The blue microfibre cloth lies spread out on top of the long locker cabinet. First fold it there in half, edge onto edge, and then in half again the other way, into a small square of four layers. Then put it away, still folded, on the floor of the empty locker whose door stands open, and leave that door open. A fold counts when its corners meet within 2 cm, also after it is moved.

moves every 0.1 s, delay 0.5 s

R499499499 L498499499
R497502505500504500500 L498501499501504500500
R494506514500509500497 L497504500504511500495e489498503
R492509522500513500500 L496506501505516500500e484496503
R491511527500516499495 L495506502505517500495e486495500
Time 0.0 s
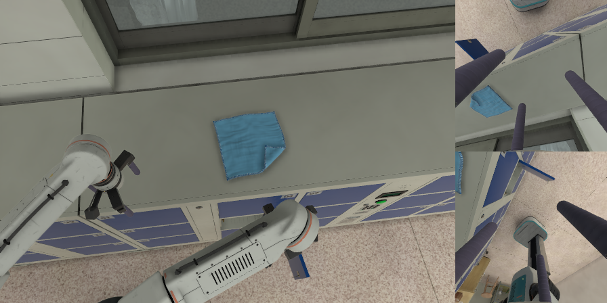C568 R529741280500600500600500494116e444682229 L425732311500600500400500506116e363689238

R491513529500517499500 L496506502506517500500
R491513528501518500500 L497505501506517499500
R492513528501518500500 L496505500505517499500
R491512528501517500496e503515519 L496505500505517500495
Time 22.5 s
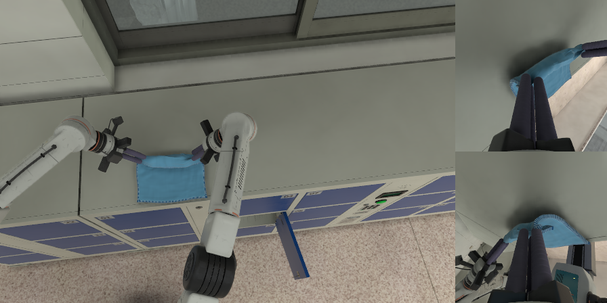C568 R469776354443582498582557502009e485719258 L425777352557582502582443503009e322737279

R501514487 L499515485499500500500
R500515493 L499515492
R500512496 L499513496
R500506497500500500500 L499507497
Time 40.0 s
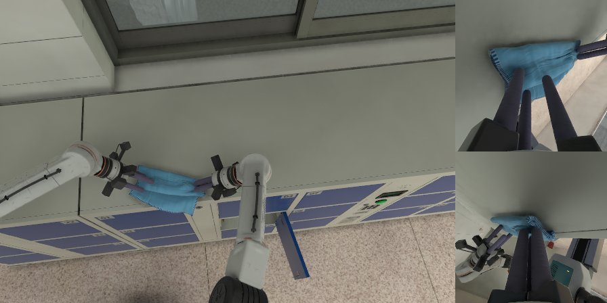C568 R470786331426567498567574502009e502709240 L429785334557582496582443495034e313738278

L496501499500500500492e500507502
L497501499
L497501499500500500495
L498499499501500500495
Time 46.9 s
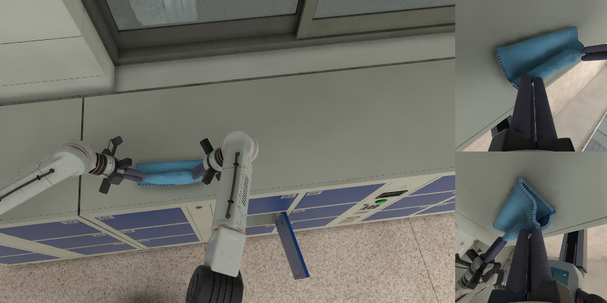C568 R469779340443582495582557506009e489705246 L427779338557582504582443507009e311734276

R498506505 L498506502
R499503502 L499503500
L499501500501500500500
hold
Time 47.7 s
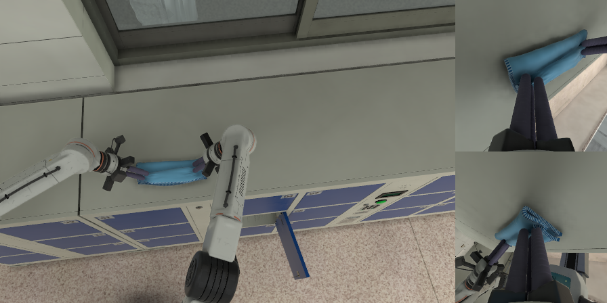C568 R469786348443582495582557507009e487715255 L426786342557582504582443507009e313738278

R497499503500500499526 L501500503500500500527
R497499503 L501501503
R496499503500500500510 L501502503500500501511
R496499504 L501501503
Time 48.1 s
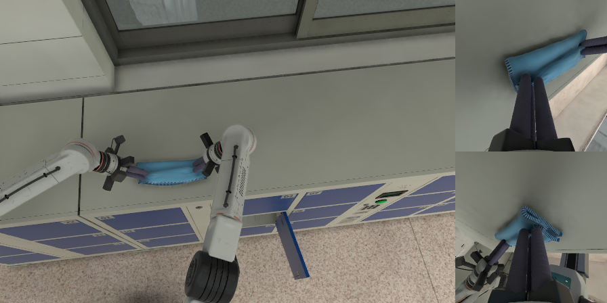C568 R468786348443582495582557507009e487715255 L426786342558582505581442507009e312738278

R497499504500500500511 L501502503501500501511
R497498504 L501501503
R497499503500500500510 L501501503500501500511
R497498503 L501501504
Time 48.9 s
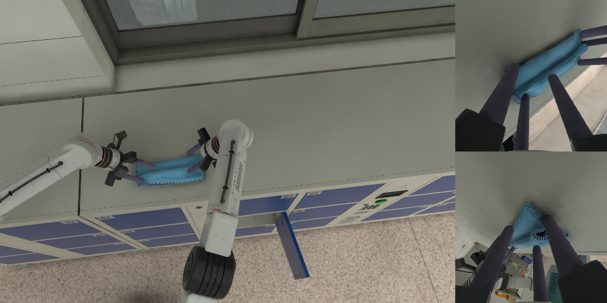C568 R466785352443582495582557506065e485719258 L428785346557582504582443507064e316738279

R498498502 L500500502
R498493500 L500494501
R498486499 L500488500
R498481498 L499483499
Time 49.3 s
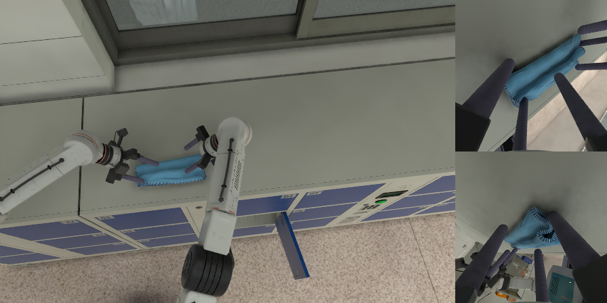C568 R465785354443582495582557507080e484721260 L429784347558582504581442507080e318738279

R499480497 L499480498
R499482497 L499481498
R498486498 L499485499e507500501
R498492498 L499492499
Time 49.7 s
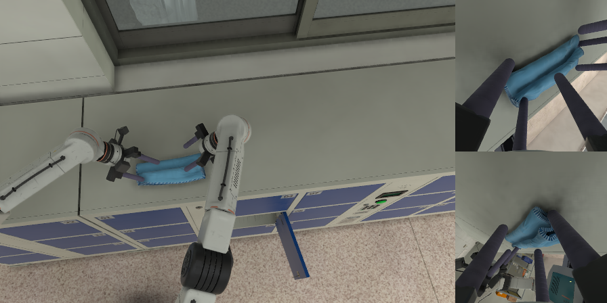C568 R465783355443582495582558507080e484722260 L429783348557582504582443507080e320738279

hold
hold
hold
hold
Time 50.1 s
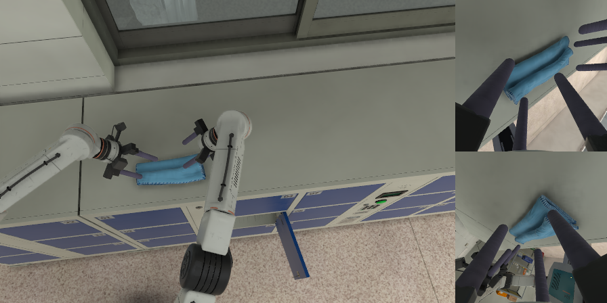C568 R465775355443582496582557507080e483720260 L429775348557582505582443507080e321734278

hold
hold
hold
R498499497
hold
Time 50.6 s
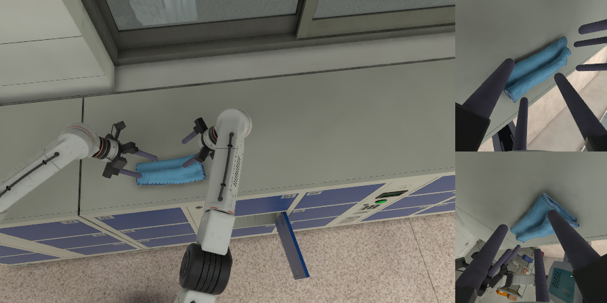C568 R465774355443582496582557507080e483721260 L429774348557582505582443507080e321734278

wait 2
R497503491499499504488 L501504492500500495482
R496508483499497508472 L503509486501500491460
R495511478499496511500 L503512483501500489460
R495512477499496512475 L504513481501500488460
R497513483499497508500 L502514487501500491474
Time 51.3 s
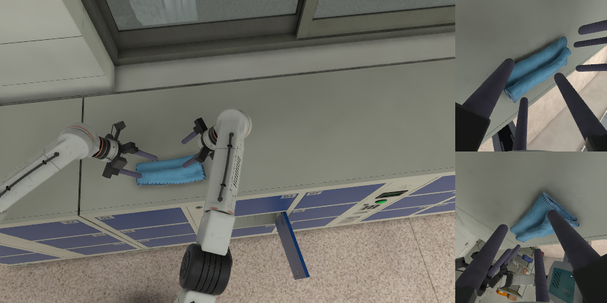C568 R465774355443582496582557507080e483720260 L429774348557582505582443507080e321734278

R498513491499498504500 L501513494
R498513496 L500512497
R499511498500500500507 L499511499500500499510
R499505499 L499505500
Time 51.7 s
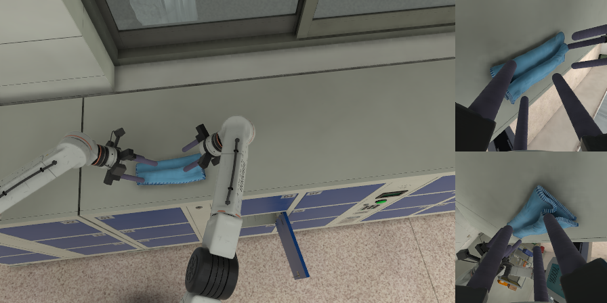C568 R463777349435575492575566509053e488719257 L431778344566575505575434506061e313739278

R498500500500500500514 L499500501500500500519
R498499501 L500499502
R498500502500500500507 L501499504500500500510
R497500502 L501499505
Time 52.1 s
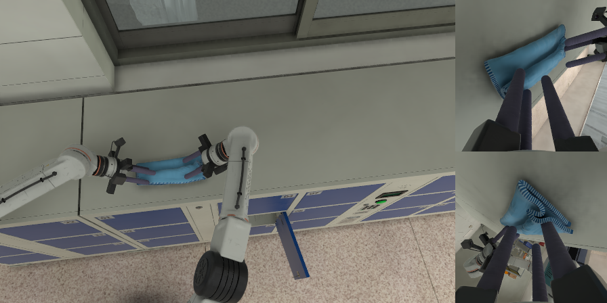C568 R463784345429569489569572510050e492721256 L432784340571570506570428505035e307744278

R496500502499500499507 L500499505499500501510
R496499502 L500498504
R497500502500500500508 L500499504500500500510
R497499502500500500500 L501498504
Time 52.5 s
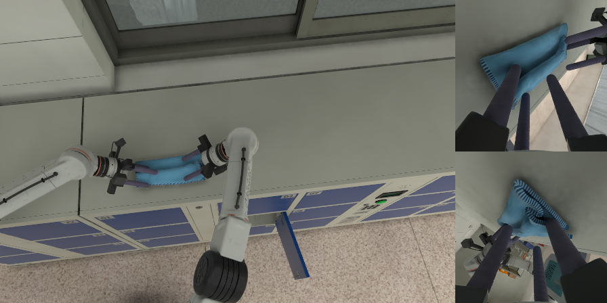C568 R463785345429569489569572511064e492722256 L432785341572569506569428505054e307745278

R497499501499500499507 L501499504500500500510
R496499501 L501498504
R496500502500500500507 L501499504499500500510
R496499502 L501498504
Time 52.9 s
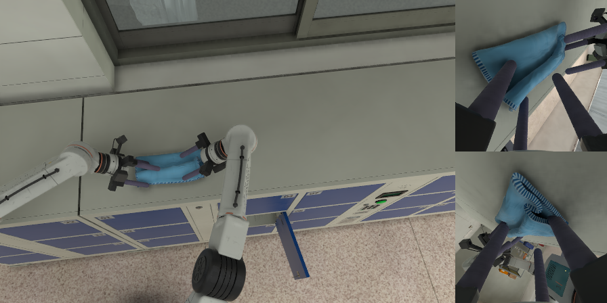C568 R462784347429570489569572511077e491723257 L433784343571570506569428506073e309745279

R497499501 L500499504
R497499501 L500499503
R498498500 L500497502
R498493499 L500492500
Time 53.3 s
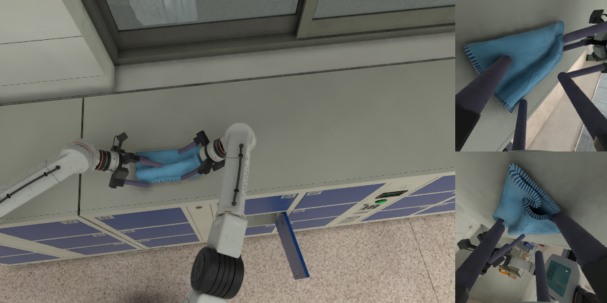C568 R461784348429570489569572511091e490724258 L433784345572569506569428505092e311745279

R498487498 L500486499e506498501
R498481498 L499481499e505497500
R499479497 L499479498e506495500
R498481497 L499481498e506495500
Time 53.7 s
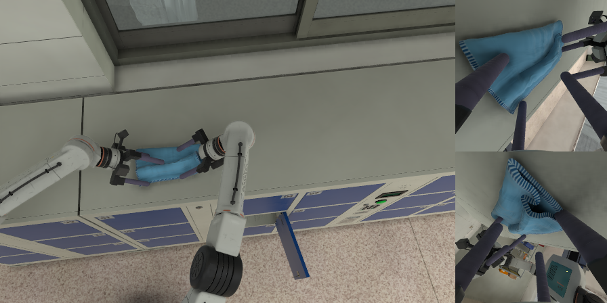C568 R460783350429570490569572511098e489725259 L434783347572569506569428506101e313745279

R498484498 L499485499e506495500
L499491499e505499501
R499497498
R499499498
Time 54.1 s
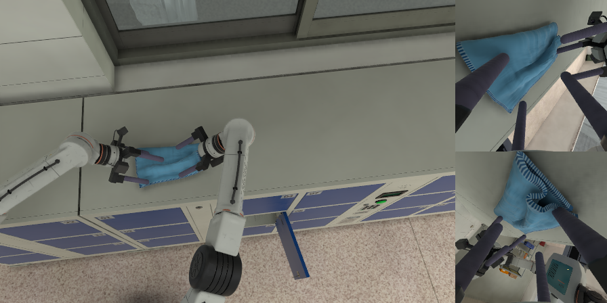C568 R460778350429570489569572511098e489724259 L434778348572569506569428506102e314743279

hold
R498499497500501500495 L498499498500499500497
R498499497500507500500 L498499497499496503500
R498500497500514500489 L497499495498494505495
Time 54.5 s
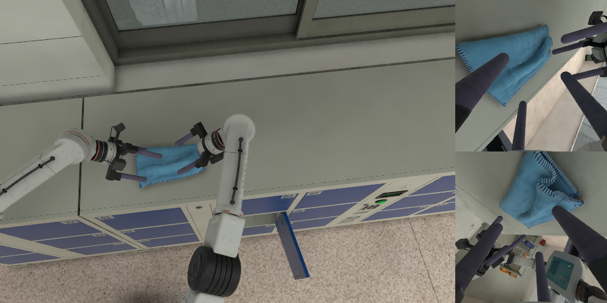C568 R460772350429570489569572511098e488723259 L434772348572569506569428506102e315740279

R499500496500517500500e503472480 L497498493498492506500
R500500497500518499493 L496498493498491506497
R499501498500519499500 L496499493497491507500
R499501498500519499494 L496500494497491507496
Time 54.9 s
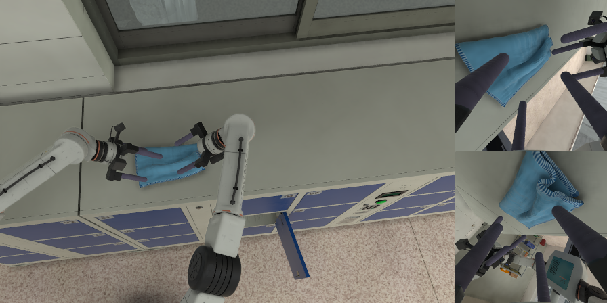C568 R460772350429570490569572510098e488722259 L434772348572569506569428506099e315740279

R500501498500518499500 L497500494497492507500
R500500498500518500494 L497499493497492507496
R500501498500519500500 L496498493497491506500
R500501498500519499494 L496499493497491506496
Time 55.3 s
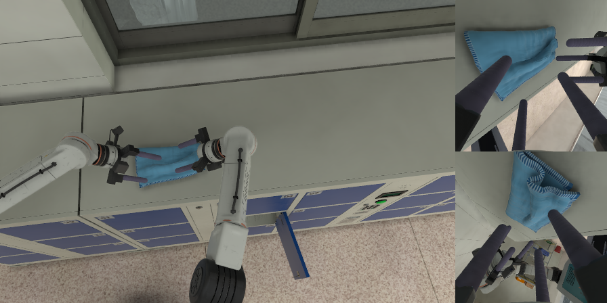C568 R460773349428570506569572493080e491709249 L433772346565576511574435517091e315733277

R500500498500518499500 L496499493497491507500
R501500497500518499494 L496499493497491507496
R502501497500518499500 L497499493497491507500
R501500497500518499494 L496499493497491507496
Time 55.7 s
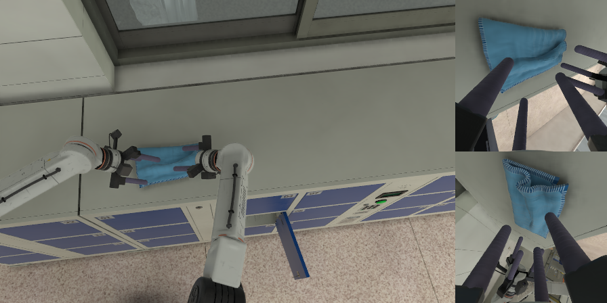C568 R460774349433570526565572473068e490698239 L432772343554583515577444530083e318726274

R501500497500519499500e479487491 L496499493497492507500
R501501497500519500494 L495499493498492507496
R501502497500518500500 L496499492498491506500
R502502497500518499497 L497498492497491506497e516495497
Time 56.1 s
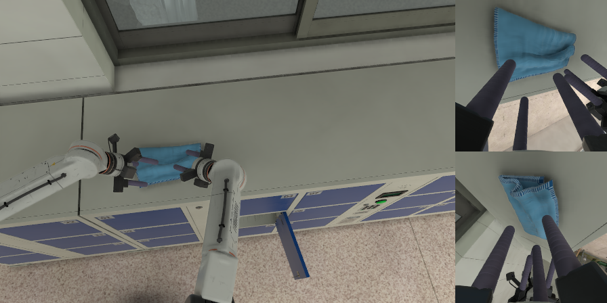C568 R461775348444570544555571456056e486690230 L431772341543588518577453543075e323718271

R501506497500516499500 L496499493497492507500e517497498
R500513498500513499500 L496499494497492506500
R500516499500508500500 L498499496
R500517499500504500500 L499499498500499501500
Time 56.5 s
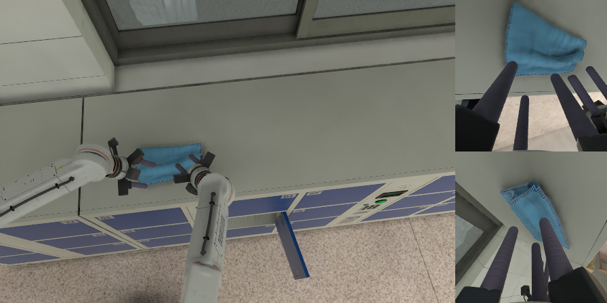C568 R462776348459571558540571442043e478683224 L430772338531593519575464555067e329713269

R499516499
R498514499501502500500
R500508492501504500500 L499499498500500500500
R502503482500505499500
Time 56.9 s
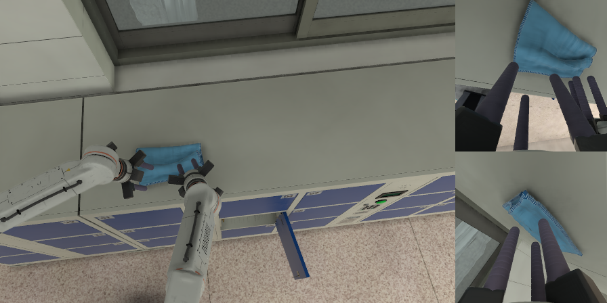C568 R463779347474571566526570434040e471680222 L428772335520596518570473566064e335709266

R503503476499506500500
R503503474499507500500 L498499500
R504503473499507500500
R504503473499507500500
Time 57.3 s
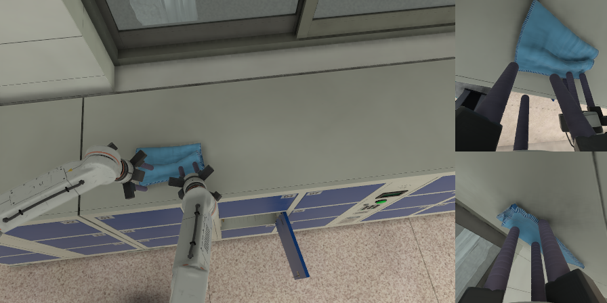C568 R463787347477571567522571433040e476683224 L428772335519597518569474567064e336709266

R504503475499507500500
R503502478499506499503
R501498486498503499500
R500492495496499500500
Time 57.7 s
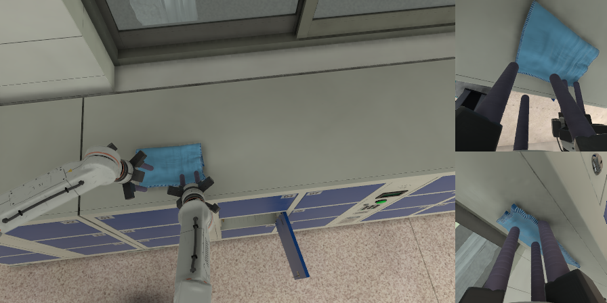C568 R464787338484570569516571432040e478680217 L428772335519597518569474567064e336709266

R499488500496497499504
R498483502495495498500
R500480502492492498500e449498511
R501481502491489497505e464502514
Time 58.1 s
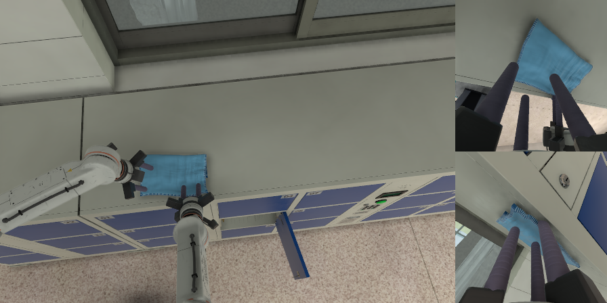C568 R466786328491570571509571430040e481678208 L428772335519597518569474567064e336709266

R502486503491488497500
R502491503490487497504
R502492503490486497500
R502492503491486496505
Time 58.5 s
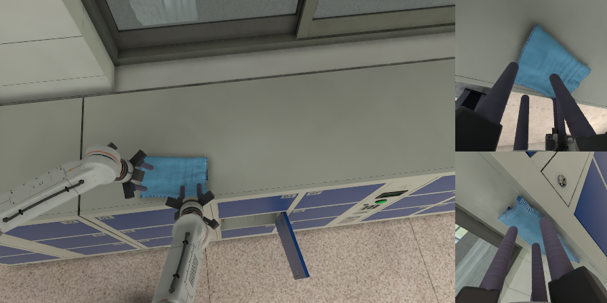C568 R467782328489574566513567427046e461674209 L428772335519597518569474567064e336709266

R501492503491487496500
R501493502493490497500
R501496501497495499500
R500498499
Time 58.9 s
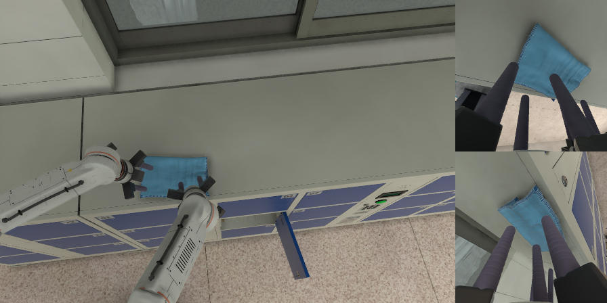C568 R467776329482584552529555422056e450675214 L428772335519597518569474567064e336709266

hold
hold
hold
hold
